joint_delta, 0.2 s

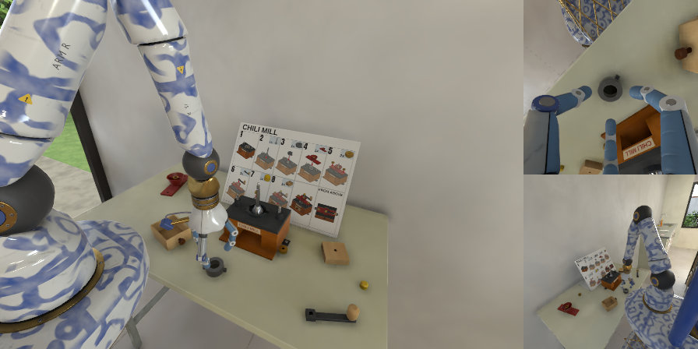R joints 25 26 3 141 -7 11 -38, 331 -108 72, 2 -1 -100, 92 39 2, 63, tips 0 -40 147, 34 19 147, -34 20 146. Torso joints 586. Base. Camera 7 -428 530, 77 43 -47, 50 -86 3

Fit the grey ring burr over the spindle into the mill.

R504523501492499490497499t500501500i499500500m501500500 B500500500
